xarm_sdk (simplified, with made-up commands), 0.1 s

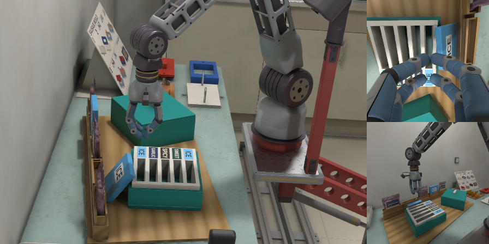R 705 273 208, 0 1 -100, 100 5 0, 1, tips 19 -5 146, 18 12 147, -18 10 147, -18 -10 146. Base. Camera 667 1751 946, -4 -90 -43, -100 1 7
arm.set_servo_cartesian([705.2, 273.4, 207.9, 180.0, -0.4, 92.9])
arm.set_gripper_position(5)
arm.move_thumb(18.5, -4.6, 146.4)
arm.move_index(18.4, 12.2, 146.7)
arm.move_middle(-18.4, 10.3, 146.6)
arm.move_ring(-18.4, -9.9, 146.2)
base.move(0.0, 0.0, 0.0)

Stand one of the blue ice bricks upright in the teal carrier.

arm.set_servo_cartesian([706.2, 273.5, 205.9, 180.0, -0.4, 92.9])
arm.set_gripper_position(24)
arm.move_thumb(18.5, -11.6, 146.4)
arm.move_index(18.4, 11.2, 146.7)
arm.move_middle(-18.4, 11.3, 146.7)
arm.move_ring(-18.4, -11.9, 146.2)
base.move(0.1, -0.1, 0.0)
